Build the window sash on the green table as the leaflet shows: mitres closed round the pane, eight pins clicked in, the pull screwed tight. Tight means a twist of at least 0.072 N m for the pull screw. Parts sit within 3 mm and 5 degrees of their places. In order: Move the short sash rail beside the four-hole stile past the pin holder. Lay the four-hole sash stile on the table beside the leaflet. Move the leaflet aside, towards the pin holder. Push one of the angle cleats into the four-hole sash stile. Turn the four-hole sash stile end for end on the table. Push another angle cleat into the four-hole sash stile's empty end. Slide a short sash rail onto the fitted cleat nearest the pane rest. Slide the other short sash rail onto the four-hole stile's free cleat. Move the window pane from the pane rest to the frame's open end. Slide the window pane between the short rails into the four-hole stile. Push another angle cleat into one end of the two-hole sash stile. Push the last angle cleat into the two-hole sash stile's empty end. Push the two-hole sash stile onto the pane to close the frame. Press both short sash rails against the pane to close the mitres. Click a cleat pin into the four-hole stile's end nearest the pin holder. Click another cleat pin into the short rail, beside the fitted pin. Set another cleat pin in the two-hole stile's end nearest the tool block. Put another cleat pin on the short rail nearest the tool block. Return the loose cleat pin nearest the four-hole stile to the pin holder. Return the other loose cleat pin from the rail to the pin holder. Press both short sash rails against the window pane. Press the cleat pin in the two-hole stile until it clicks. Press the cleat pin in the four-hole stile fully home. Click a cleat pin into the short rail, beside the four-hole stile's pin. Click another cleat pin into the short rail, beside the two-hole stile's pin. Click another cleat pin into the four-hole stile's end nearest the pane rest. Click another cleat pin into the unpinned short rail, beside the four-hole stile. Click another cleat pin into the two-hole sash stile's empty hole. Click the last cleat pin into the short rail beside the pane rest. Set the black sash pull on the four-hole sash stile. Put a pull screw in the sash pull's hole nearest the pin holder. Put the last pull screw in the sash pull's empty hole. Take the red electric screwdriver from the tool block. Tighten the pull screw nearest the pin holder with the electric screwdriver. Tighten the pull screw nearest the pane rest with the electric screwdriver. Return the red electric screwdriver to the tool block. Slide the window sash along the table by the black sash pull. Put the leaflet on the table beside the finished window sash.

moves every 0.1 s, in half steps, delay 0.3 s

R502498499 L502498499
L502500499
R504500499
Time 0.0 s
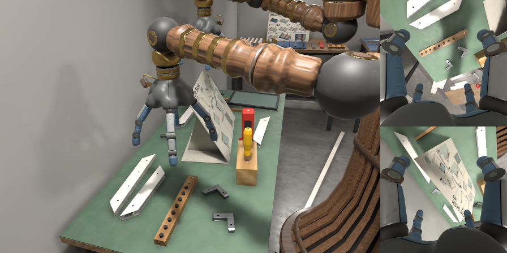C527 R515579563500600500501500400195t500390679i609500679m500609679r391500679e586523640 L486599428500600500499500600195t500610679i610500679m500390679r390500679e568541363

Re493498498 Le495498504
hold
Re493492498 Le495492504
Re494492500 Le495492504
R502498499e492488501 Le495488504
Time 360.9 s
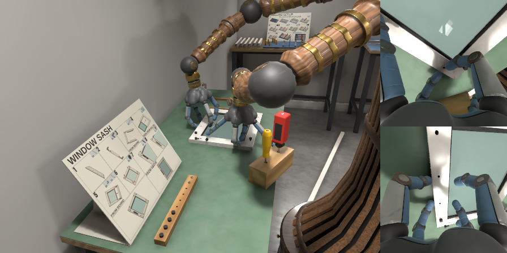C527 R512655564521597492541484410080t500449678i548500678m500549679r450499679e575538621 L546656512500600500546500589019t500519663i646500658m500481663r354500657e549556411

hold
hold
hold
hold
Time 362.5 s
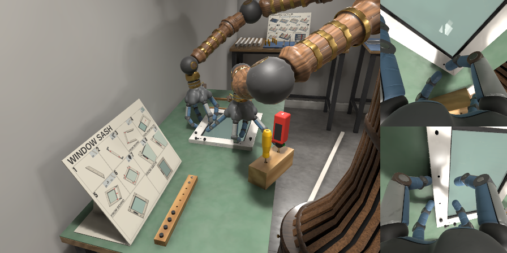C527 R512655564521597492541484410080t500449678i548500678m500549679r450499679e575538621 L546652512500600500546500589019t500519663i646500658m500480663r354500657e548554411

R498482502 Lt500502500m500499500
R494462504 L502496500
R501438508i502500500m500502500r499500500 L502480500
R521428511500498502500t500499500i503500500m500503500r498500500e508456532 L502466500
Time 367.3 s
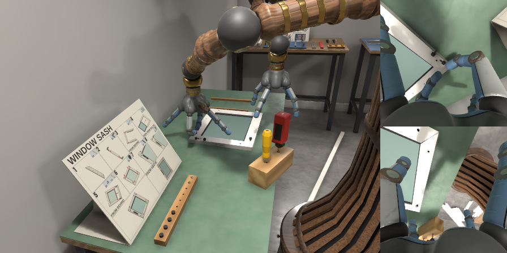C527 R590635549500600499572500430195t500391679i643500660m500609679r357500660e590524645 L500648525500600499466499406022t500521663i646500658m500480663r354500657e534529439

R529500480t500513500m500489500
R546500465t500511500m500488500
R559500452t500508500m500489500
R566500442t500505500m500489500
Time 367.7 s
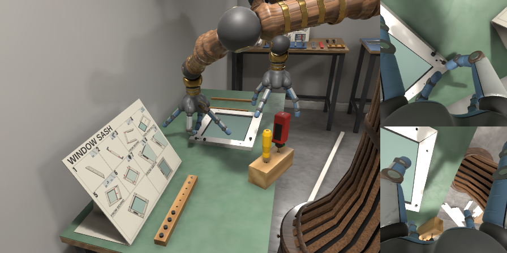C527 R591635548500600499572500430191t500395679i646500658m500606679r354500657e589525645 L500648525500600499466499406022t500521663i646500658m500480663r354500657e534529439

R568498438t500505500m500489500
R564498432t500505500m500489500
R555500426t500507500m500489500e460548412
R549500421t500508500m500489500
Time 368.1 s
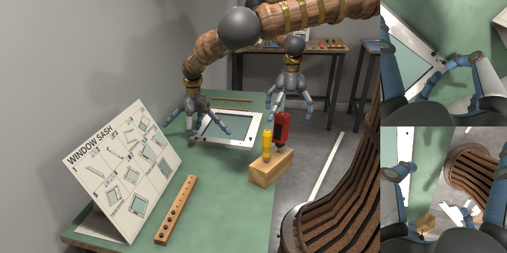C527 R604635537500600499571500430165t500406679i646500658m500591679r354500657e584533636 L500648525500600499466499406022t500521663i646500658m500480663r354500657e534529439

R539500417t500508500m500489500
R529504414500500498500t500508500m500488500
R519512413t500508500m500488500
R507520413500500500500t500508500m500488500
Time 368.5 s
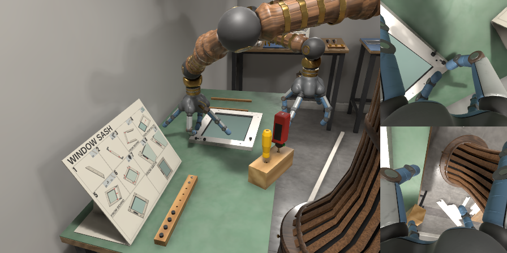C527 R615635520500600500571500430143t500415679i646500658m500578679r354500657e575545616 L500648525500600499466499406022t500521663i646500658m500480663r354500657e534529439

R497528416t500508500m500488500
R489534421t500508500m500488500
R481540425t500510500m500488500
R473544428t500512500m500487500e501516446
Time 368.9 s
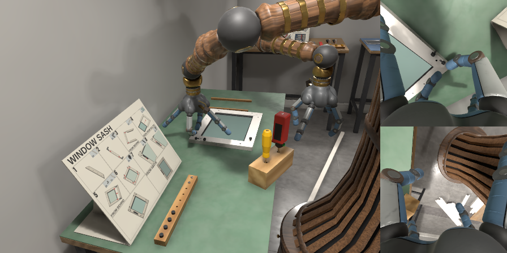C527 R618638501501600501571500430118t500425679i646500658m500564679r354500657e571555594 L500648525500600499466499406022t500521663i646500658m500480663r354500657e534529439

R472548432t500512500m500487500
R471544450t500513500m500487500
R469536482t500513500m500487500
R470528508t500513499m500487499
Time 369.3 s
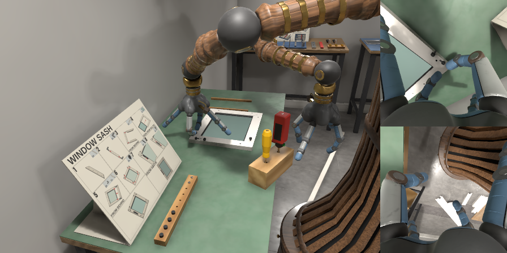C527 R613648484501600501571500430091t500438679i646500658m500549679r354500657e571561578 L500648525500600499466500406022t500521663i646500658m500480663r354500657e534529439

R473520522t500514499m500487499
R481512519t500513500m500487500
R493506510t500512500m500495500
Rt500512500m500495500
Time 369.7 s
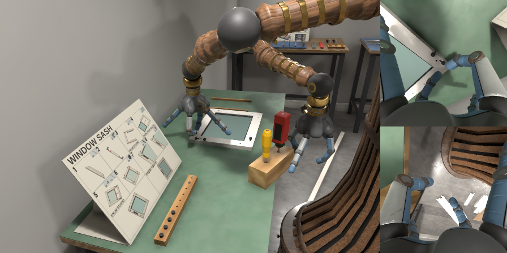C527 R607656480501600501571500430059t500455679i646500658m500533679r354500657e572563574 L500648525500600499466500406022t500521663i646500658m500480663r354500657e534529439

Rt500513500m500497500
Rt500502499m500494498
R502498502t500501500m500498500
Rt500501499m500499499
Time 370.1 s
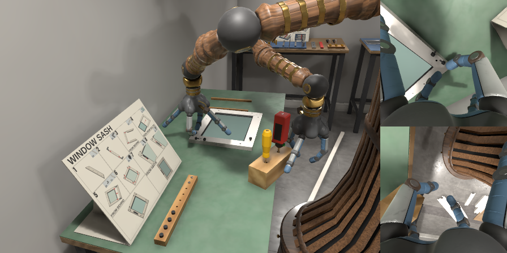C527 R605657482501600500571499430034t500471679i646500658m500524679r354500657e572563578 L500648525500600499466500406022t500521663i646500658m500480663r354500657e534529439

Rt500509497i498500501m500492496r502500502
Rt500501500i500500499m500501500r501500500
R502498502t500499500i501500499m500499500
Rt500503498i497500502m500494497r502500501
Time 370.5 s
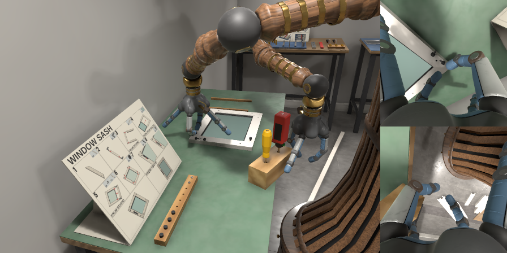C527 R605657482501600500571500430026t500475678i646500658m500521678r354500657e572563578 L500648525500600499466500406022t500521663i646500658m500480663r354500657e534529439

Rt500499501i501500500m500502501r496500497
Rt500503499i498500502m500496498r496500496
Rt500507497i494500505m500491495r499500499
Rt500510495i491500508m500486493r505500504
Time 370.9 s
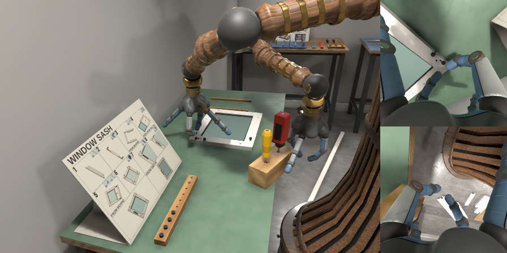C527 R605657482501600500571500430017t500479676i644500659m500516676r360500663e572563578 L500648525500600499466500406022t500521663i646500658m500480663r354500657e534529439

R499500508t500506497i492500506m500491495r506500505
R493498514t500493505i507500494m500513507r494500495
R489498517500498502500i507500494r493500494
R489498515500496502500i510500491
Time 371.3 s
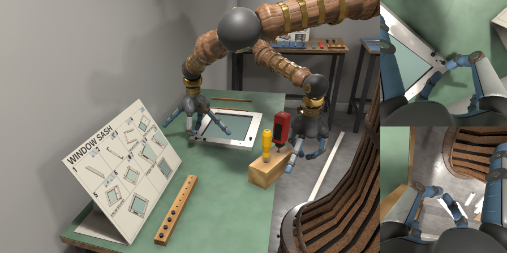C527 R605657482501600500571500430001t500486673i636500666m500507671r364500666e572563578 L500648525500600499466500406022t500521663i646500658m500480663r354500657e534529439

R489498513500496500500t500498501i506500495r494500494
R487498513500494500500r495499496
R483498513500494500500r494498495
R483498513500496500500r495498496
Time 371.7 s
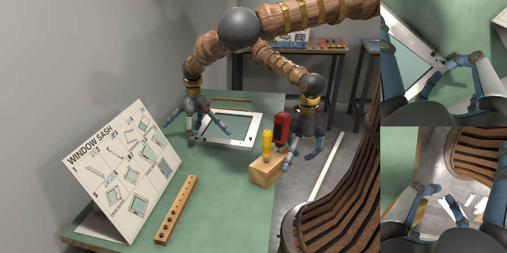C527 R602657485500600500573500431023t500478679i643500660m500521679r360501662e572562581 L500648525500600499466500406022t500521663i646500658m500480663r354500657e534529439

R483500515500498500500r496498496e495484516
R485500515498496500500r499498499
R483498513498496500500r498497498
R485498513500496500500r498497498
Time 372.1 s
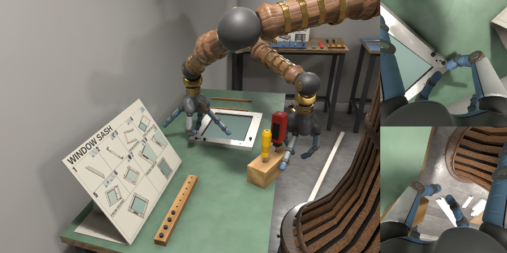C527 R599657488500600500577500436024t500478679i646500658m500521679r354501658e571560583 L500648525500600499466500406022t500521663i646500658m500480663r354500657e534529439

R485498513500496500500r498497498
R483498513500498500500
R483498513500498500500
R483498513498496500500r499497499
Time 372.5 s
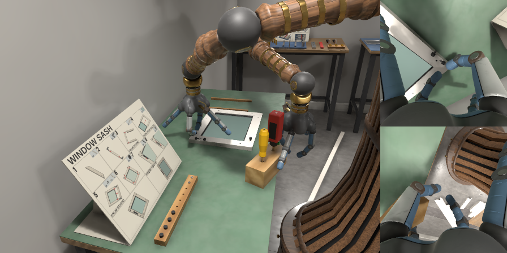C527 R596657491500600500580500440024t500478679i646500658m500521679r353501657e570557586 L500648525500600499466500406022t500521663i646500658m500480663r354500657e534529439

R485498513498496500500
R485498515500498500500
R485498515500498500500r500498499
R485498513500496500500
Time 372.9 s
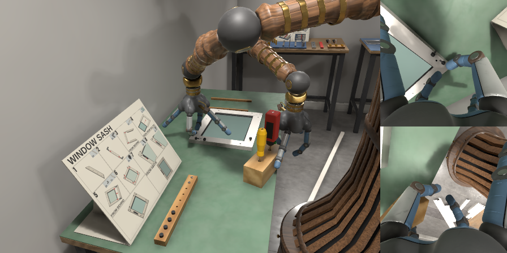C527 R592657493500600500583500444024t500478679i646500658m500521679r353500657e570554588 L500648525500600499466500406022t500521663i646500658m500480663r354500657e534529439

R489498509r499498499
Rr501498500
Rr501498501
hold
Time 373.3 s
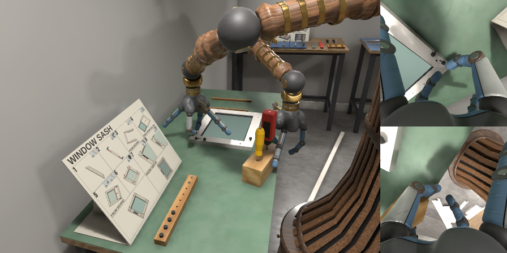C527 R589657496500600501585501448024t500478679i646500658m500521679r355500658e569552591 L500648525500600499466500406022t500521663i646500658m500480663r354500657e534529439

hold
R490500505498500500500
R481500509498496500500r500498501
R475498512500496500500
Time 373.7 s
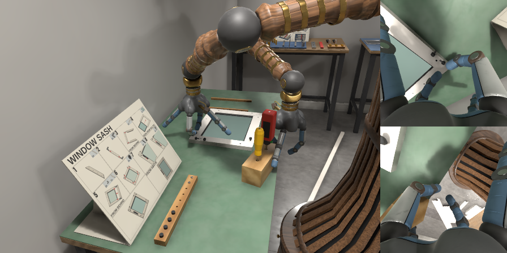C527 R589657496500600501585501448024t500478679i646500658m500521679r356500658e569552591 L500648525500600499466500406022t500521663i646500658m500480663r354500657e534529439

R475498510500496500500r498498499
R475500510500496498500r498498498
R475500512500496498500r497498497
R473500512500496500500e497484508
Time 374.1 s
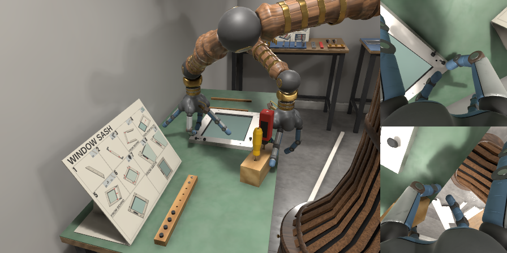C527 R585656497499600500588501453024t500478679i646500658m500521679r355500658e569550593 L500648525500600499466500406022t500521663i646500658m500480663r354500657e534529439

R475500510500494500500r495497495
R476498507500494498500r497497497
R475498510500496498500
R473498510500496500500
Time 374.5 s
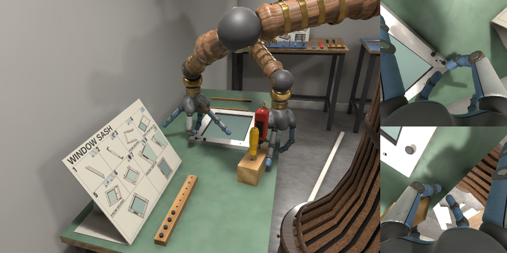C527 R579657499499600500591501458024t500478679i646500658m500521679r354500658e568547594 L500648525500600499466500406022t500521663i646500658m500480663r354500657e534529439

R475498510500496500500
R477498509500496500500
R476498507500496500500
R484498505500498500500r498498498
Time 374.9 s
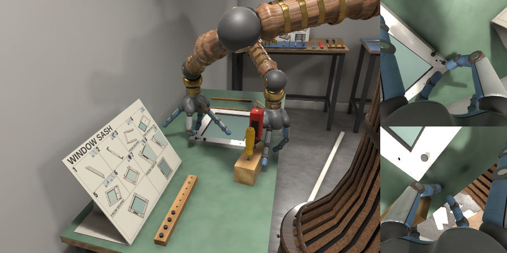C527 R574657501499600500593500464024t500478679i646500658m500521679r354500658e568545596 L500648525500600499466500406022t500521663i646500658m500480663r354500657e534529439

hold
hold
hold
Rr498499498
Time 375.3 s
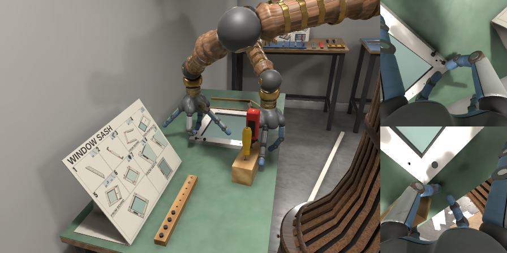C527 R570657502499600500595501469024t500478679i646500658m500521679r354500658e567543597 L500648525500600499466500406022t500521663i646500658m500480663r354500657e534529439

hold
R506498500 L502508502500496500500
R520498495r499498498 L500526506502488500500
R530488506r499499498 L498536506502486500500
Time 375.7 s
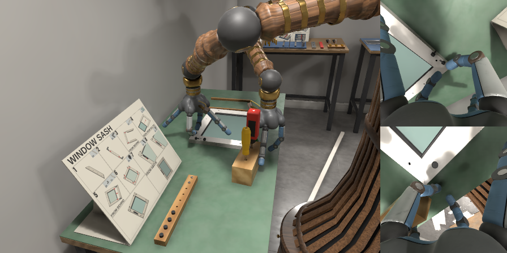C527 R570657502499600500595501469024t500478679i646500658m500521679r354500658e567543597 L500648525500600499466500406022t500521663i646500658m500480663r354500657e534529439

R534474530r498501498e504482530 L500534504500492502500
R531466552500506500500r497502497e507472552 L502526502
R532466566500512498500r497501497 L504518502
R533470574500522498500r495501496 L504510502
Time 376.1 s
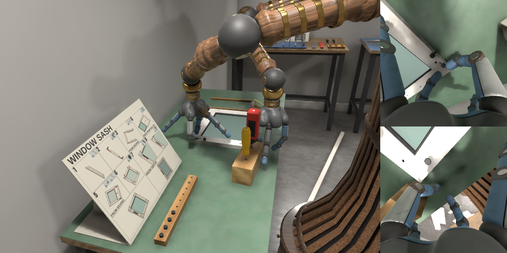C527 R575655503499600500595501467024t500478679i646500658m500522679r357498661e568543597 L500654526501600500473501404022t500521663i646500658m500480663r354500657e534533440

R529476580500532500500r497500497
R527480582502536500500r496500496 Lm500498501
R525480585502536498500
R525484573502532498500r500499500
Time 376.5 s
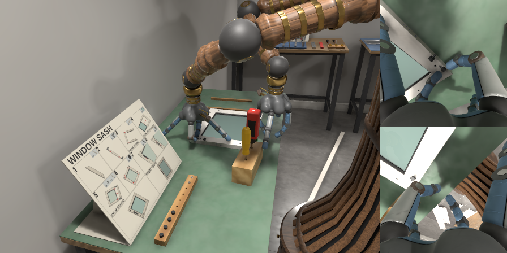C527 R581648518499600499590500455024t500478679i646500658m500522679r355501659e571539612 L500657526500600501473500404021t500521663i646500658m500481662r354500657e535536441

R521486555502526498500e533488554 Lm499498502
R514490533502516500500 Lm498497502
R505496514502506500500
Lm498497502
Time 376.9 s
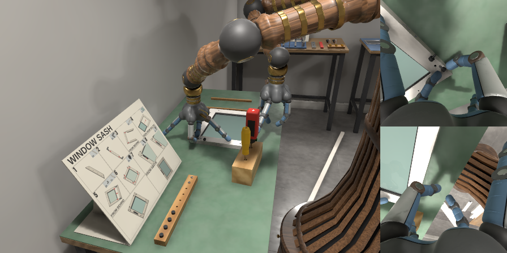C527 R587644535500600500575500434024t500478679i646500658m500522679r354500657e581538631 L500658526500600501473500404021t500521663i646500658m501481662r354500657e535536441

hold
R502500500500500500500 Lm498497502
hold
hold
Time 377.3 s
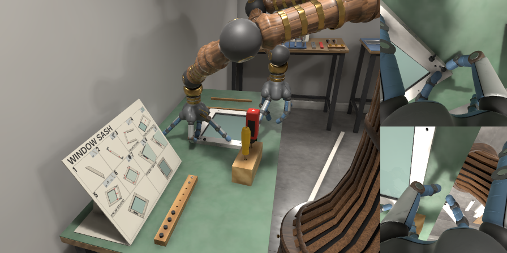C527 R587643538500600500572500430024t500478679i646500658m500522679r354500657e584536635 L500657526500600501473500404022t500521663i646500658m501480662r354500657e535536441

Lt500495500m499503501
Lm499504501
Lt500495500
Lt500495500m499505500
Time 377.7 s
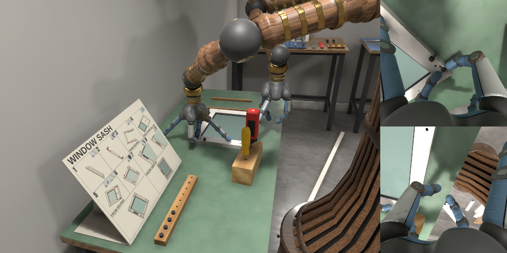C527 R588643538500600500572500430024t500478679i646500658m500522679r354500657e584536635 L500657526500600500473500404021t500521663i646500658m501480662r354500657e535536441

Lt500495500m499505500
Lt500495500m499505500
Lt500499498m500501499
L502502498t500497496i497500503m500503496r504500503
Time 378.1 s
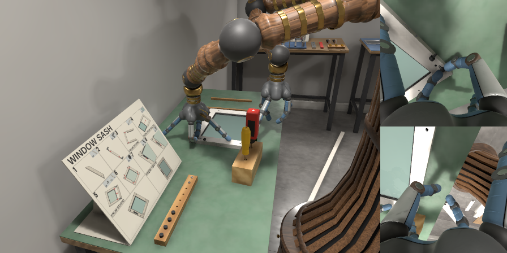C527 R588643538500600500572500430024t500478679i646500658m500522679r354500657e584536635 L500657526500600500473500404009t500514663i646500658m500485662r354500657e535536441

L502498498i492500507m500504496r509500507
L502490498t500496497i491500507m500505497
L502478500i491500507r508500506
L502470500i492500506r508500506e496484502
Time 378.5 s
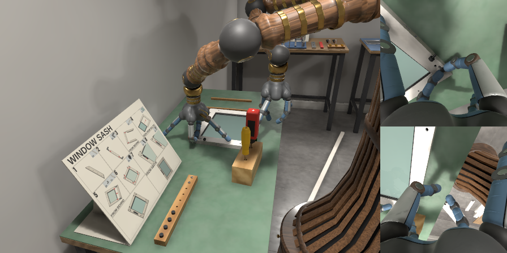C527 R587643538500600500572500430024t500478679i646500658m500522679r354500657e584536635 L500658526500600500473500404007t500513662i644500659m500486661r357500660e535536441

L502464500i492500505r508500505e496478500
L502460500i492500505r508500505e498480494
L504468500i494500504r508500505e498486498
Li493500504r508500505
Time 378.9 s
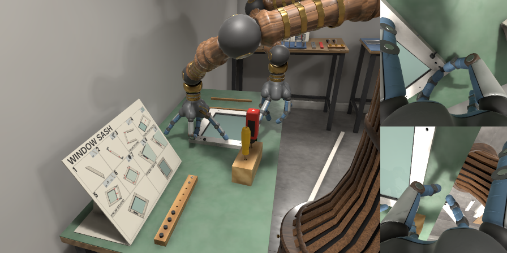C527 R587643538500600500572500430024t500478679i646500658m500522679r354500657e584536635 L500653526499600500473500404007t500513662i633500668m500487662r367500667e534534440

L500496500r509500505
Li497500502r507500504
Li497500501r505500502
R492498506500506500500 L514500503t500497498i498500501m501504498r503500501
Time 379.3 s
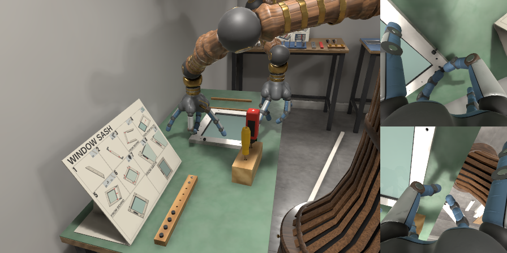C527 R587643538500600500572500430024t500478679i646500658m500522679r354500657e584536635 L500648526500600500473500404007t500513662i624500674m500487662r376500673e534529439

R479500519500516500500 L533502514500502500500i500500499r501500500
R462500532500526500500 L550504523i500500499m500503498r498500499
R447500545500536500500 L558506528500502500500m500503498r496500498e499506518
R443506544500536500500 L562506530500504500500t500498499i501500499r495500498e499506520
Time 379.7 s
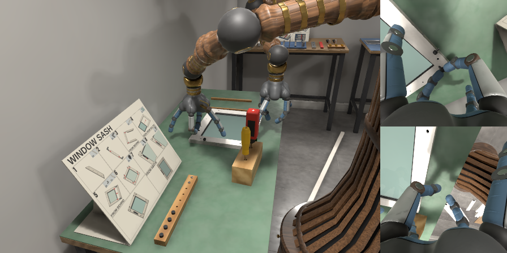C527 R586643539500600500569500428024t500478679i646500658m500522679r354500657e585536636 L502648527500600500473500404007t500513662i620500675m500486662r383500676e534530439

R450518531500526500500 L562506530500504500500i503500499r496500498e500508524
R461526512500516502500 L562508522500504498500r496500498e499506522
R472528500 L555508511i503500499
R486520495 L546508503
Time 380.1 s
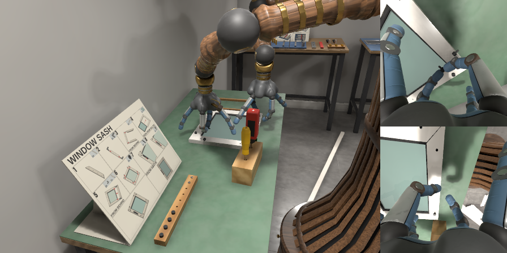C527 R574644548501600500549500413024t500478679i646500658m500522679r354500657e591536643 L514650533500600500471500404007t500513662i621500674m500486662r379500674e533530442

R496508494 L540508495r498500499
L534506492i501500499
R502498500500500500500 L529504490
L522504493
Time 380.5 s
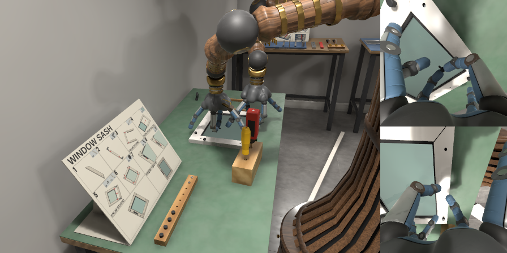C527 R569650549500600500545500411024t500478679i646500658m500522679r354500657e591539642 L525652536500600500469500405008t500513662i625500673m500486662r376500673e533531444

L512502495
hold
hold
hold
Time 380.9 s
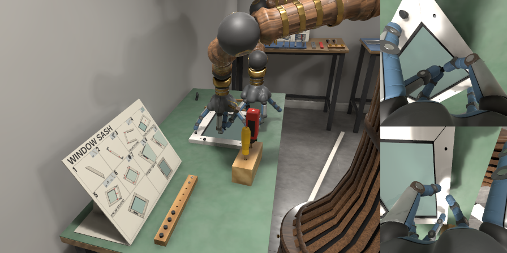C527 R569650549500600500545500411024t500478679i646500658m500522679r354500657e591539642 L531653534500600500469500405008t500513662i625500672m500486662r375500673e534533442

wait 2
R502500496
hold
R502498498
hold
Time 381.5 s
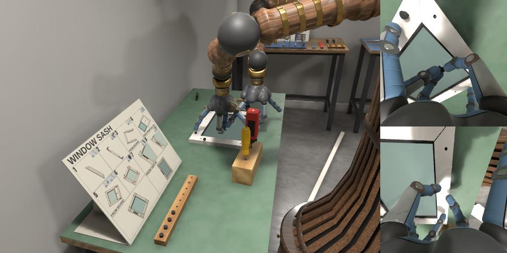C527 R569650549500600500545500411024t500478679i646500658m500522679r354500657e591539642 L530653534500600500469500405008t500513662i625500672m500486662r375500673e534533442

hold
L484488505
L463478512500504500500e497486512
L443476514500522500500e495482520
L431478514500540502500e496486526
